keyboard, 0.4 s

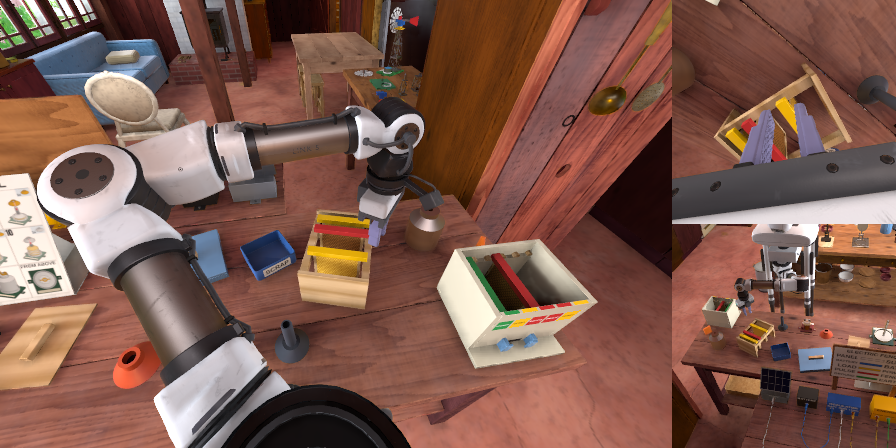R 84 392 368, -1 100 -2, -48 -2 -88, 24. Base. Camera 599, 0 70 71, 100 0 0

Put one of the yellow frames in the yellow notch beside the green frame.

> a59 f25 w20 i1 q16
